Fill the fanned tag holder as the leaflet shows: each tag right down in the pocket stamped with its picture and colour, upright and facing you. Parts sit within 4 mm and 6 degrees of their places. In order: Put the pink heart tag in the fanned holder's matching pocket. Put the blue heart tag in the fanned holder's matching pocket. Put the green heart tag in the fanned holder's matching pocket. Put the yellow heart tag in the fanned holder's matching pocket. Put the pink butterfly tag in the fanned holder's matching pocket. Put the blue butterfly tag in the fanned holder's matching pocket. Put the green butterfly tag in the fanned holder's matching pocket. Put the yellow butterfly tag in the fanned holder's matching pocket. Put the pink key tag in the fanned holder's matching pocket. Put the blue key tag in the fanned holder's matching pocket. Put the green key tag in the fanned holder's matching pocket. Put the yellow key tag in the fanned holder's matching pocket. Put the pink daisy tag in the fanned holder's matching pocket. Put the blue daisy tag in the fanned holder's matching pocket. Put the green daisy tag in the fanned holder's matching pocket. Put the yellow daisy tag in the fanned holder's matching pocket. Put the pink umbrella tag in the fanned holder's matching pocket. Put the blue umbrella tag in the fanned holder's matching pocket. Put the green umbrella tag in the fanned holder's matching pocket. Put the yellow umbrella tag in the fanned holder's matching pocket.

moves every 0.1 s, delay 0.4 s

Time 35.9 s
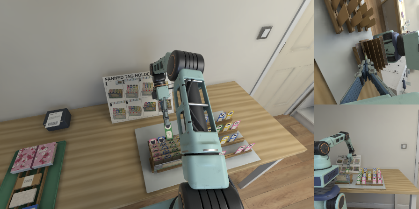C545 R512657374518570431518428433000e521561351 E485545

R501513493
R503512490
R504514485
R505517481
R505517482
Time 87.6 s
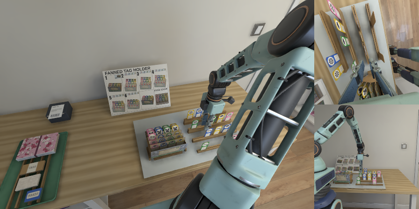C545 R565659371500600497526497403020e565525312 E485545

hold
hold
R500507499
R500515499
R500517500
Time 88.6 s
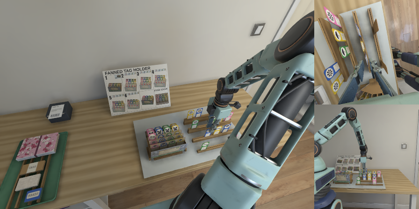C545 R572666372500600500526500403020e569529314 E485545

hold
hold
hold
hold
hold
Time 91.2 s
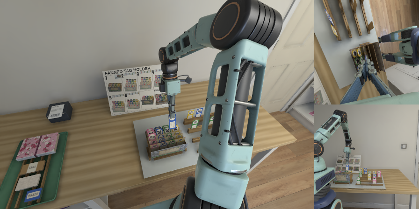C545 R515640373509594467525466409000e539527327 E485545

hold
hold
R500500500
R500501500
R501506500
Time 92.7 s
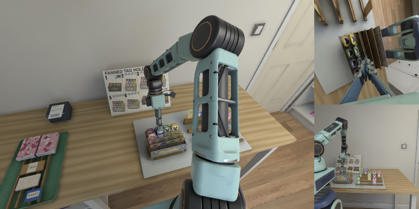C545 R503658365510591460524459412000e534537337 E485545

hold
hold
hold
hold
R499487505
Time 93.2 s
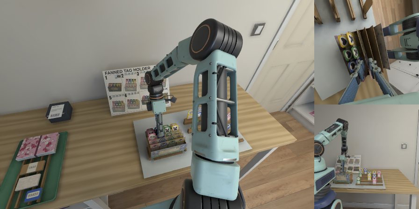C545 R504663363510591460523459412020e534539338 E485545

R501476509
R519478505504499501500
R538488497508500502500
R550497490510500503500
R552503487510500503500
R553505487510500502500
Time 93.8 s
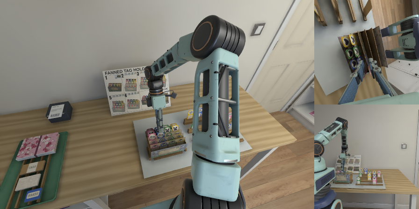C545 R507656365510592462524461411020e536534334 E485545

R553504487510500502500
R553505487510500502500e525485468
R553505486510500503500
R553505486510500503500
R550507488510500502500
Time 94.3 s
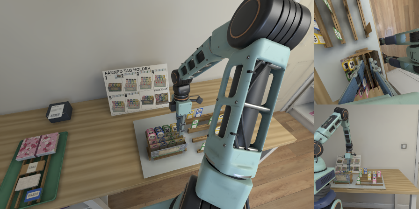C545 R532656360505598479525478406020e547524321 E485545

R535513491507500501500
R519518495504500500500
R507513499
hold
R500499500
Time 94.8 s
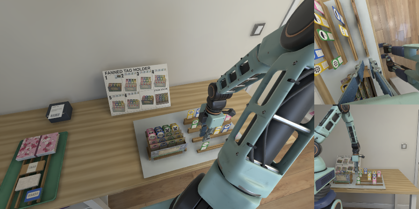C545 R559660353500600498526498403020e560518304 E485545

hold
R500501500
R500507500
R500514500
R500516501
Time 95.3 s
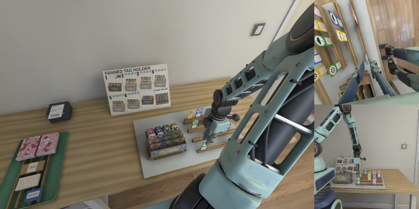C545 R562664352500600500526500403020e563520305 E485545

R500513500
R500507500
hold
hold
R500500500500499500480
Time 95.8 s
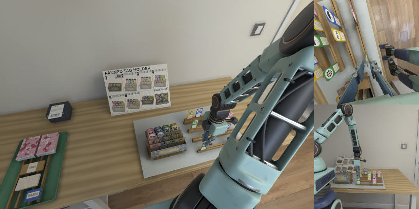C545 R562670352500600500526500403020e565523309 E485545

hold
hold
hold
hold
hold
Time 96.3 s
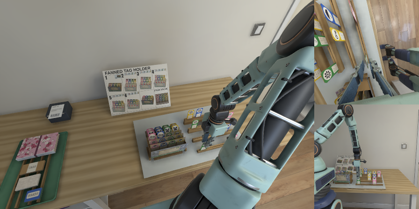C545 R562671352500600500527500404019e565523310 E485545

hold
hold
R500487500
R499473501
R497460501
R493453502498500500500
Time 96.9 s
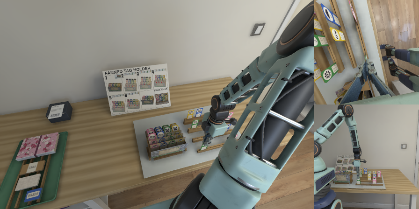C545 R562671352500600500527500404000e565523310 E485545

R485454507496500500500
R475459512493501499500
R464470516491500498500
R457481519489500498500
R453491521489500498500
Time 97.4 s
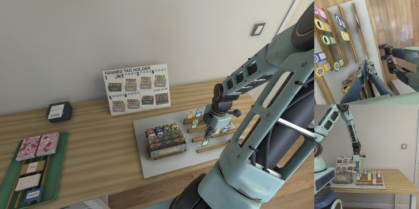C545 R561655353501600499527499404000e560515299 E485545

R452498521489500498500
R452501521489500497500
R452502521489500497500
R453503521489500498500
R456505518490500498500
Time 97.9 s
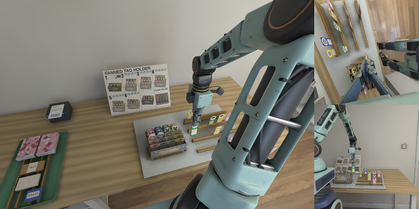C545 R539640362505598481526481405000e550517311 E485545

R471513508493500498500
R487518499497500499500
R497513497
hold
hold
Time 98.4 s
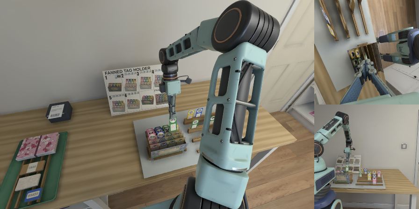C545 R516641372510592463525461411000e542531330 E485545

hold
R499505500
R499510500500500499500
R500513498
R501514495
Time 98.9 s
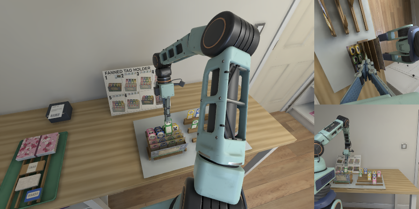C545 R513646372511591460524459412000e540535334 E485545

R502519491
R503524489e506507505
R503524490
R503519492
R501512495
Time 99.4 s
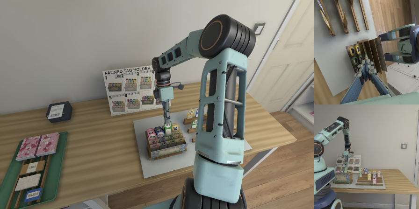C545 R513652370512591460524458412000e539537336 E485545

R500506498500500500514
hold
hold
hold
hold
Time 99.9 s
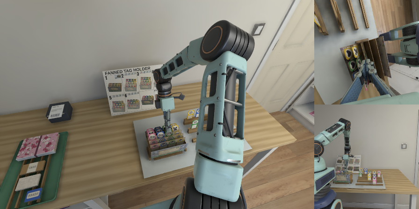C545 R514662366511591460524458412000e541540338 E485545

hold
R500488505
R503478510501500500500
R520483510504500501500
R540494507507500502500
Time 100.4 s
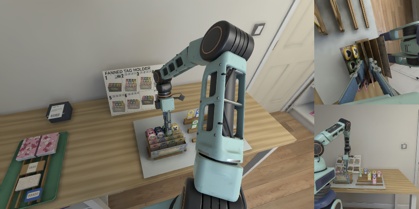C545 R514663366511591460524458412020e541540338 E485545

R551500505508500502500
R551502504508500502500
R551503504508500502500
R552503504508500502500
R551502504509500502500
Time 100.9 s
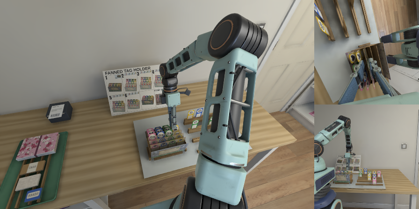C545 R526656370510594467525466409020e548533330 E485545

R550502504509500502500e527497480
R551502505508500502500
R551502505508500502500
R549502504509500502500
R547503503508500502500
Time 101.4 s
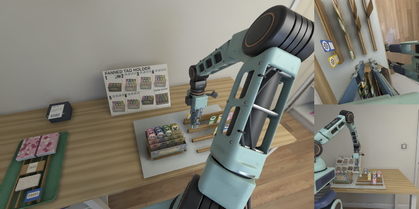C545 R551658372505598481526480405020e559529322 E485545

R537506503506500502500
R524508503504500501500
R511505502
R504502500501500499500
R500500500
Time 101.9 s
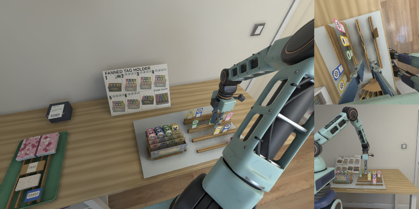C545 R579659375501600496526496404020e574530312 E485545

hold
hold
hold
R500508500
R500515500
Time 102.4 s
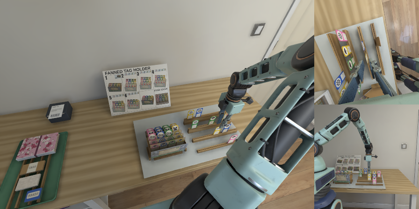C545 R585661375500600500526500403020e577532310 E485545

R500516501
R500513501
R499508500
R500503500
hold
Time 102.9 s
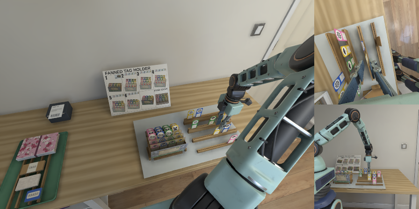C545 R585665375500600500526500403020e578535312 E485545

R500500500500500500480
hold
hold
hold
hold
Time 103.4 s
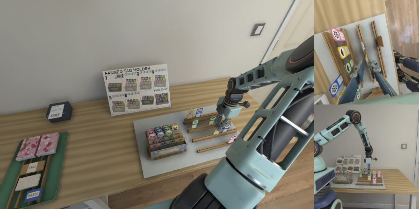C545 R585668376500600500526500403020e579536313 E485545

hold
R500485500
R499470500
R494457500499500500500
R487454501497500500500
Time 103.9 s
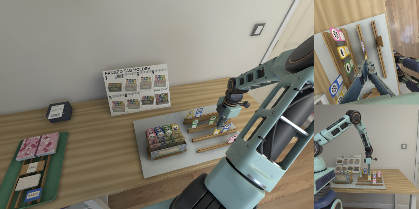C545 R585668376500600500526500403000e578536313 E485545

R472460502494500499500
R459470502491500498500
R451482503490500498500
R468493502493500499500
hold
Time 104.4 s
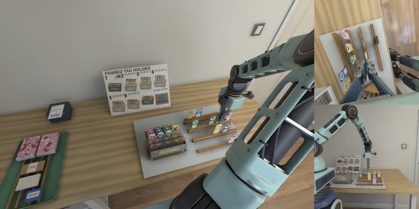C545 R582651376501600499526499403000e573527307 E485545

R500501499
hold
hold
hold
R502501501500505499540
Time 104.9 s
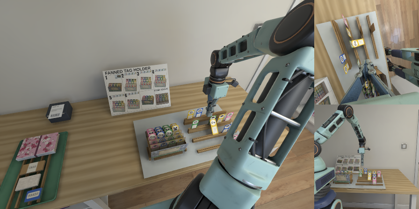C545 R565642377504599487526486404000e563524312 E485545

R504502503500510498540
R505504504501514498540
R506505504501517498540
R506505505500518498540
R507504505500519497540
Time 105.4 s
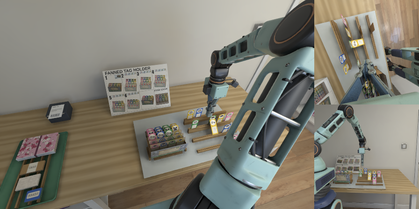C545 R566643377503599487523486404000e563524312 E485545

R506505505501519497540
R507505505501518497540
R507505505501518497531
R506504505501518497500
R507504505501518497500
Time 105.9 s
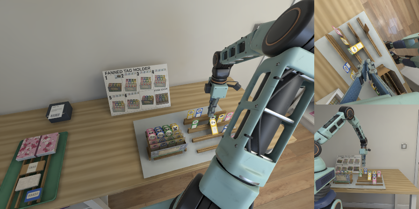C545 R569645379504599486488487402014e562527316 E485545

R507505505501518497500
R507505505500519497500
R507504505500519497500
R506505505501518498500
R506505504501518498500
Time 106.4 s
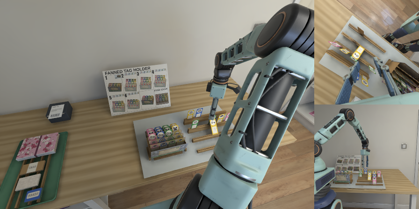C545 R573648382504599486454490412052e561529320 E485545

R507505504501518497500
R506505505501518497500
R507504505500518497500
R507505505500518497500
R507506505501518497500
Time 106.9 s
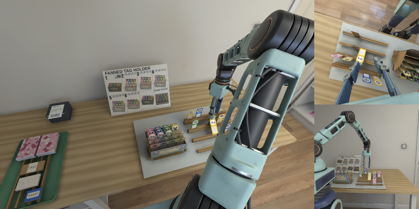C545 R576650384503599485428492431052e560531323 E485545

R507509503501518497500
R505524501501513498500
R504540497500508499500
R503541495500504499500
R502529495e507513506
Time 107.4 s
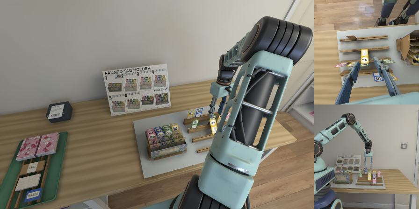C545 R580653387504599485408497460052e559535327 E485545

R500515497
R500505499
R500500500
hold
hold
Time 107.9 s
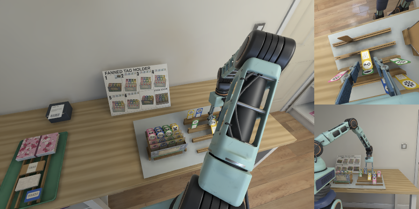C545 R582670386504599484403500474052e562543332 E485545

hold
R501507499
R502513498
R502515497
R502513498
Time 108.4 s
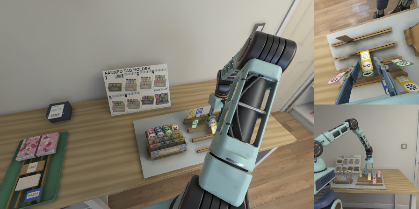C545 R582671385504599485404500474052e562543332 E485545

R501508499
hold
hold
R500500500500500500479
R500500500
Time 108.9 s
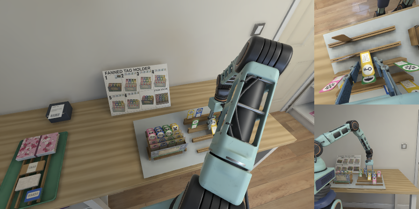C545 R583677384504599485404500474052e563546334 E485545

hold
hold
hold
hold
R500499499501500500493
R498497497504500501504
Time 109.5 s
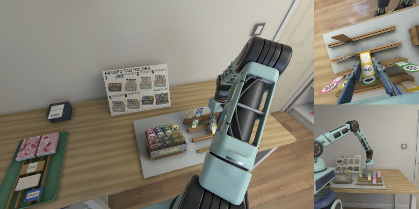C545 R583677384504599485404500474037e563547334 E485545

R496494495509500503500
R494492493514500504500
R492492490516500505500
R491493489517500505500
R491495489518500505500
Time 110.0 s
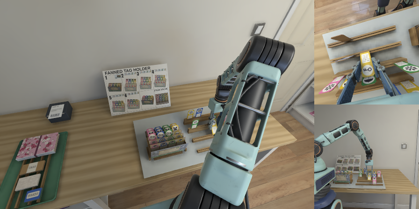C545 R583677384504599487404500474037e564545332 E485545

R493497489518500506500
R495498489518500506500
R497499490518500506500
R498500490517500505500
R500501490517499505500
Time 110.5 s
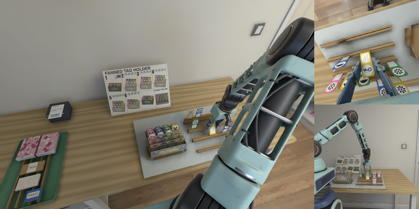C545 R578673379496598517404501474037e571532317 E485545

R501502491517499506500
R501501494515500505500
R501501496511500503500
R500501498506500502500
R500501499
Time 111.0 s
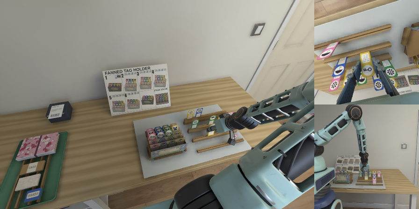C545 R577673373488587548403501474037e591536294 E485545

hold
hold
hold
R500500501
R499501502
